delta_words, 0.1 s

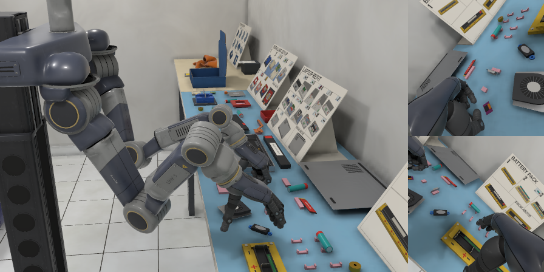R 100 508 789, 0 100 0, 96 0 28, 96, tips 15 -12 123, 21 106 124, 4 106 125, -13 107 122, -28 104 102. L 147 593 1110, -1 100 0, -93 -1 37, 5, tips 18 -33 106, 18 -61 107, 6 -44 74, -10 -41 66, -22 -39 60. Base. Camera 620, 0 36 93, 100 0 0

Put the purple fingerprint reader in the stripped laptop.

R right 0 tipaway 0 L left 2 down 17 near 7 tipaway 0 open 1t500500500i499500500m500500500r500500500l500500500 B500500500
